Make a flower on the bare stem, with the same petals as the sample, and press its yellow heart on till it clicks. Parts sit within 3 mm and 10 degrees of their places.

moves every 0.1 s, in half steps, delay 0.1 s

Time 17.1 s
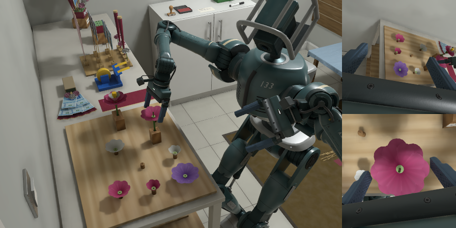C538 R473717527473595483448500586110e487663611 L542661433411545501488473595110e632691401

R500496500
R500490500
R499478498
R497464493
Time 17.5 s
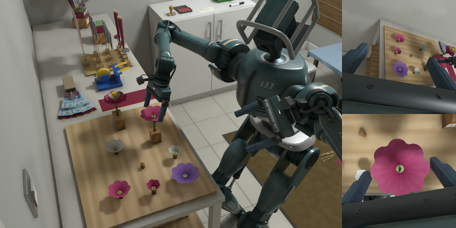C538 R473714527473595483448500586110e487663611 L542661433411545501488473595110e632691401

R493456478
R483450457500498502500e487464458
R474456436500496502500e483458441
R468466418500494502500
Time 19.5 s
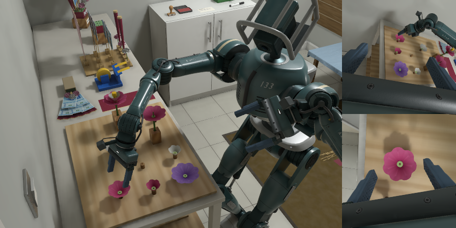C538 R443733452473593476434500576087e484672535 L542661433411545501487473595110e632691401

R497520497
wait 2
R500500500
hold
R500504500
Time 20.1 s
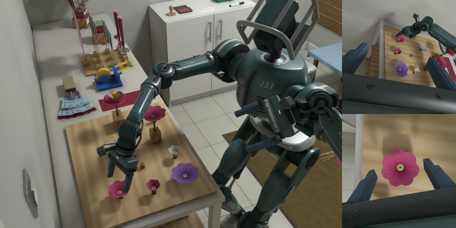C538 R443736452473593476434500575087e484674534 L542661433411545501488473595110e632691401

R502514500
R502520499
R500522498
R500522500
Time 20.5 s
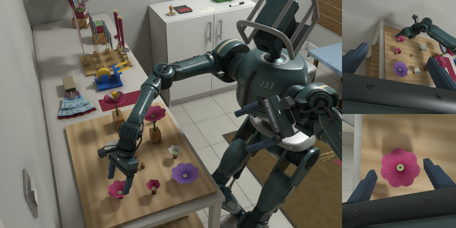C538 R443739451473593476434500575087e484676534 L542661433411545501488473595110e632691401

R500522500
R500516500
R500512500
R500508500
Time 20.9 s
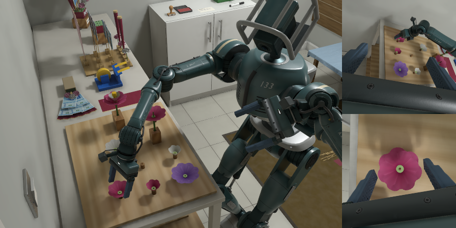C538 R443743451473593476434500575087e484678533 L542661433411545501488473595110e632691401

hold
hold
R500500500500500500497
R500500500500500500496
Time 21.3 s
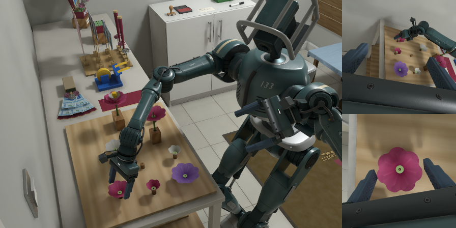C538 R443743451473593476434500575087e485678533 L542661433411545501488473595110e632691401

hold
R500500500500500500497
hold
hold
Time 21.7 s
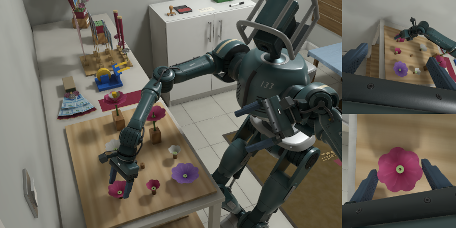C538 R443743451473593476434500575080e485678533 L542661433411545501488473595110e632691401

hold
R500500500500500500497
R500500500500500500496
hold
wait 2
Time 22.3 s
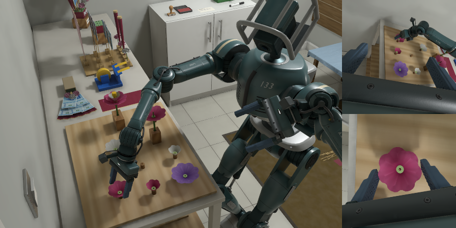C538 R443743451473593476434500575076e485678533 L542661433411545501488473595110e632691401

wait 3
R500498500
R500496500
R502488500
R503480505
R507464516
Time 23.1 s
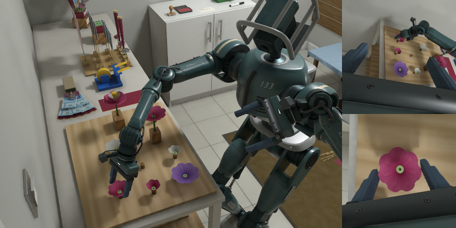C538 R443742452473593476434500575076e484677534 L542661433411545501488473595110e632691401

R510450529
R518438547
R524434563
R528434574500500500500
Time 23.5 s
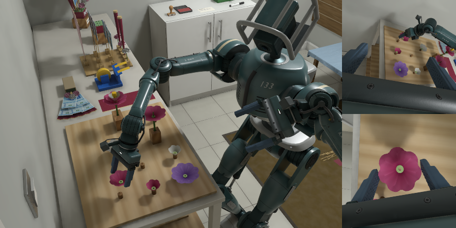C538 R446730459472593476434500575076e479667547 L542661433411545501488473595110e632691401

R530440581
R533446586e493456593
R535450588
R536456591
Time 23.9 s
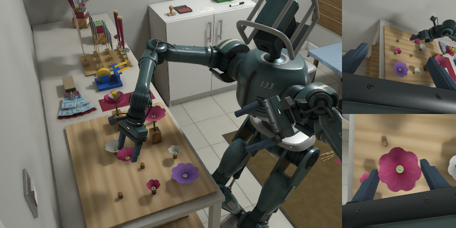C538 R453718477472593475434500575076e477658567 L542661433411545501488473595110e632691401

R536460593
R535462595
R537466595
R537472595
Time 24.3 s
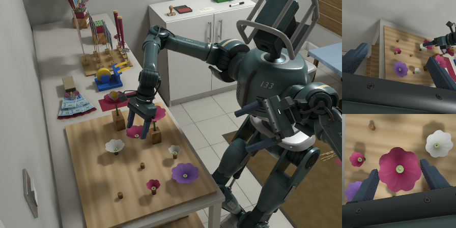C538 R461709497472593475434500575076e480656588 L542661433411545501488473595110e632691401

R537480595e527504593
R535486595
R534494590
R528502572
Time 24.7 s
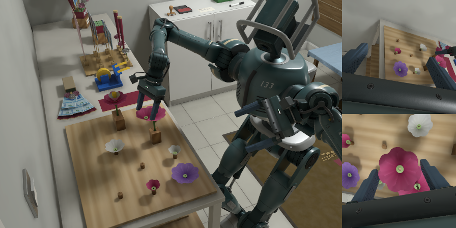C538 R469705517472593475434500575076e486659608 L542661433411545501488473595110e633691401

R521508552
R512510529
R505510515
hold
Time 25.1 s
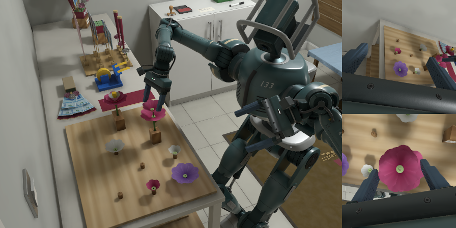C538 R473706527472593475434500575076e490662615 L542661433411545501488473595110e633691401

hold
hold
hold
R500504498
R500508498
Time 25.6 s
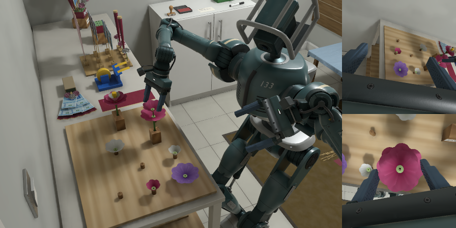C538 R473707527473593476434500575076e490663615 L542661433411545501488473595110e633691401

R502514500
R500520500
R500522500
R500522500
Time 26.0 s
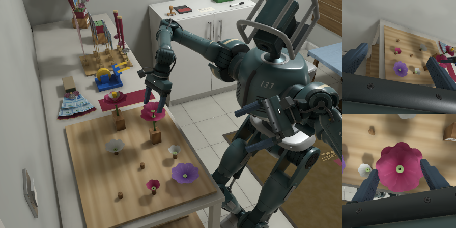C538 R473710527473593476434500575076e490664615 L542661433411545501488473595110e633691401

R500518500
R500510500
R500504500
hold
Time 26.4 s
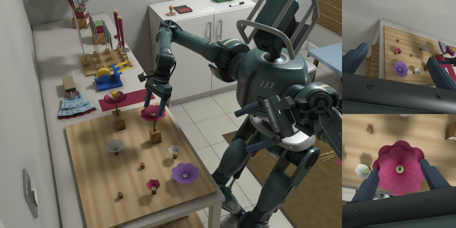C538 R473713527473593476434500575076e489665615 L542661433411545501488473595110e633691401

hold
R500500500500500500510
hold
hold
hold
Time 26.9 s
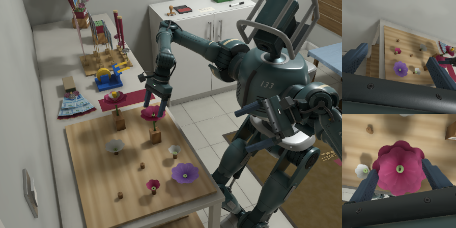C538 R473713527473593476434500575086e489665615 L542661433411545501488473595110e633691401

hold
R500494500
R500484500
R500470498
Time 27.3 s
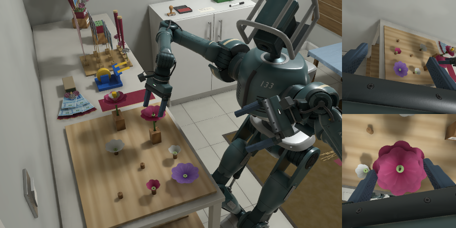C538 R473712527473593476434500575086e489664615 L542661433411545501488473595110e633691401

R506458493500502500500e500476490
R515448481500506500500
R528448468502510499500
R541466448502514499500
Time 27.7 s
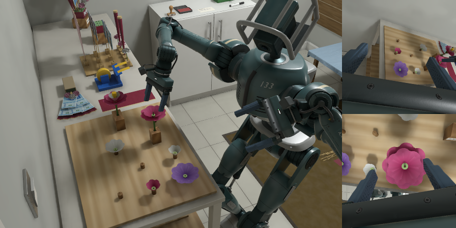C538 R476702523472593477437500578086e488658610 L542661433411545501487473595110e632691401

R548490435500516498471
R551522432500516498500
R548550437500516498500e478476411
R541570446501518496500e481486413
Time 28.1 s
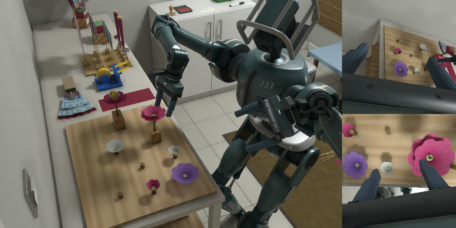C538 R486705509471594482448500585064e483650592 L542661433411545501487473595110e632691401

R533580456500518498500
R526590467500518498500
R520592476500516498500
R512586484500514498500
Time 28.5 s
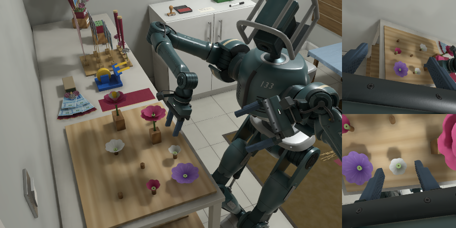C538 R493724502470595487459500591057e479653575 L542661433411545501487473595110e632691401

R506572491500510498500
R503550497e495518478
R500530498498502500500
R500512498
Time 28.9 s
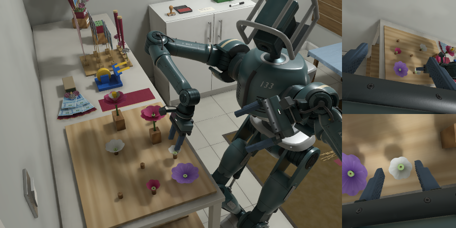C538 R493735501470595488464500593057e477658570 L542661433411545501487473595110e632691401

hold
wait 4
R498498500
hold
hold
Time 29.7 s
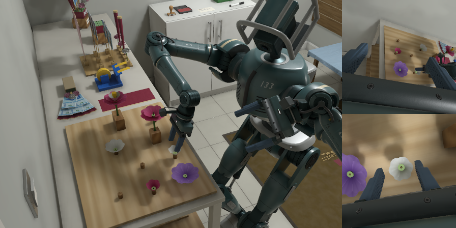C538 R493736500470595488464500593057e477658570 L542661433411545501488473595110e632691401

hold
R503508503
R505516503
R505522503
R502522500
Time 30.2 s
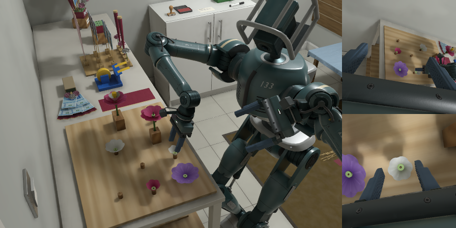C538 R494738501470595488464500593057e477660569 L542661433411545501488473595110e632691401

R500520500
R500518500
R500514500
R500512500
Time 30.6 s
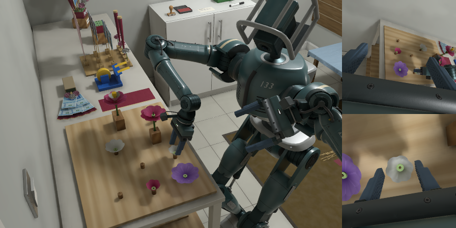C538 R494742501470595488464500593057e476662568 L542661433411545501488473595110e632691401

hold
hold
hold
R500500500500500500497
R500500500500500500496
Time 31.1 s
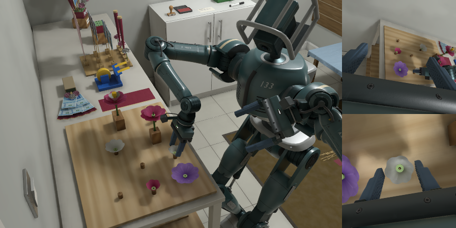C538 R494743501470595488464500593057e476662568 L542661433411545501488473595110e632691401

hold
R500500500500500500497
hold
hold
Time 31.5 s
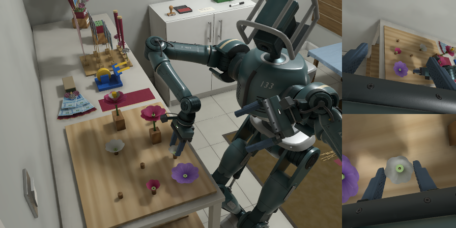C538 R494743501470595488464500593051e476662568 L542661433411545501488473595110e632691401

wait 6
R500498500
R500494500
R500486500
R500478502
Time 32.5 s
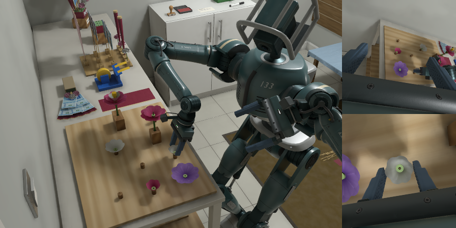C538 R494742501470595488464500593050e477662568 L542661433411545501488473595110e632691401

R499460504
R497440503
R494420507e514454528
R491406512
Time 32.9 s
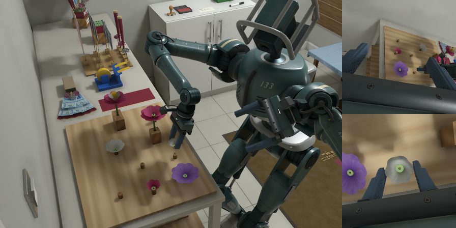C538 R494730502470595488464500593050e478655573 L542661433411545501488473595110e632691401

R485400521
R477404529
R466410541
R459422550
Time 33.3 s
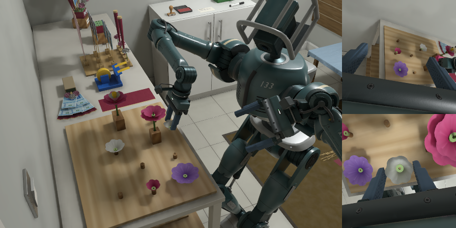C538 R488709508470595488464500593050e482649586 L542661433411545501488473595110e632691401

R451444560e521502577
R445466567
R446492565
R452514556
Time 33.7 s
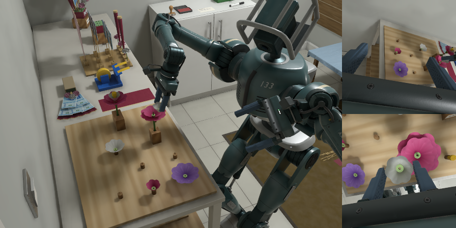C538 R477701521470595488464501593050e486652603 L542661433411545501488473595110e633691401

R466526539
R480526522
R492520508
R498514501
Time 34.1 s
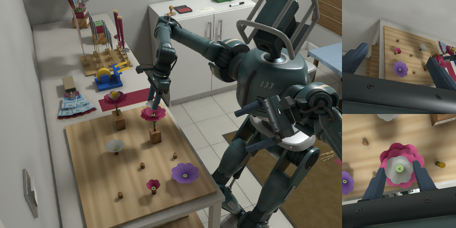C538 R472706527470595488464500593050e487658609 L542661433411545501488473595110e633691401

R500506500
hold
hold
R502502500
R504504499
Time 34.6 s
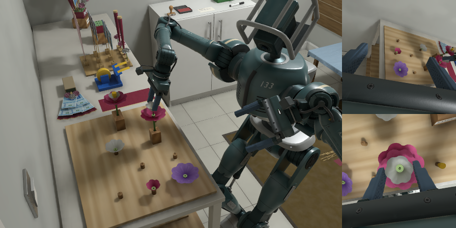C538 R473707527470595488464500593050e487658609 L542661433411545501488473595110e633691401

R504508499
R502512500
R500516500
R500516500
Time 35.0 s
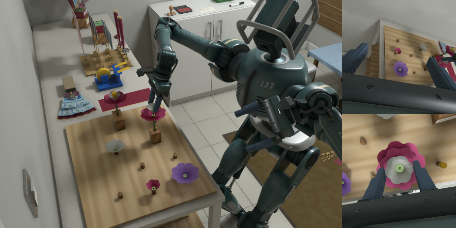C538 R473709527470595488464500593050e487659609 L542661433411545501488473595110e633691401

R500516500
R500514500
R498508500
hold
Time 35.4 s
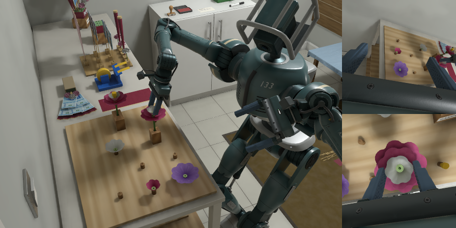C538 R473711527470595488464500593050e487660609 L542661433411545501488473595110e633691401

R500502500
hold
R500502500500500498505
hold
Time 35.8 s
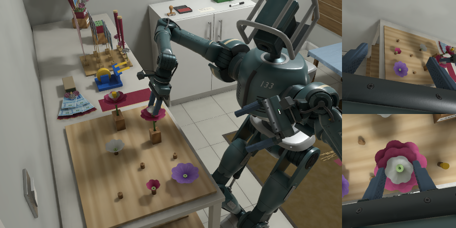C538 R473712527471595488464500593051e487660609 L542661433411545501488473595110e633691401

hold
hold
hold
R500494500
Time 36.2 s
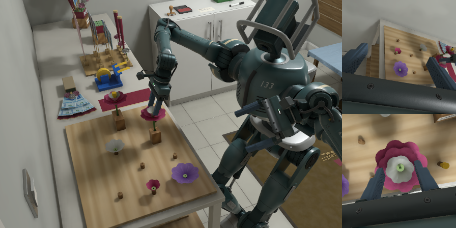C538 R473712527471595488464500593055e487660609 L542661433411545501488473595110e633691401

R500484502
R499468506e509484506
R499456512500498500500
R496454534500496500500
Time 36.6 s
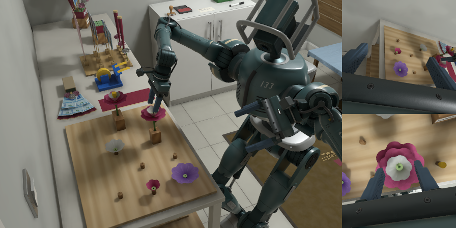C538 R473705529471595488463500593055e488657610 L542661433411545501488473595110e632691401

R495464556500494500500
R492494578502492500500
R490526586502490499479
R489556584500490498500
